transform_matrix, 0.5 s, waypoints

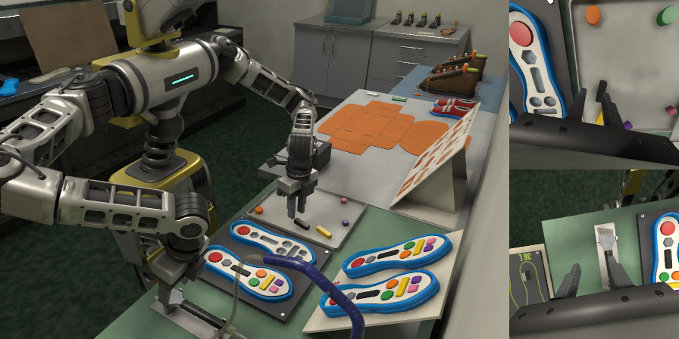R 326 -306 926, -29 -3 -96, -8 100 0, 50. L 373 126 862, 0 0 -100, 26 96 0, 28. Base. Camera 756 -665 1512, -47 72 -51, 84 55 -1
right matrix: -0.952 -0.080 -0.294 0.326 -0.075 0.997 -0.027 -0.306 0.295 -0.004 -0.955 0.926; gripper: 0.050
left matrix: -0.965 0.263 -0.003 0.373 0.263 0.965 0.002 0.126 0.004 0.001 -1.000 0.862; gripper: 0.028
base: 0.000 0.000 0.000

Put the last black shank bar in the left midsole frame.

right matrix: -0.952 -0.080 -0.294 0.326 -0.075 0.997 -0.027 -0.305 0.296 -0.004 -0.955 0.926
left matrix: -0.968 0.252 -0.003 0.387 0.252 0.968 0.005 0.141 0.005 0.004 -1.000 0.854
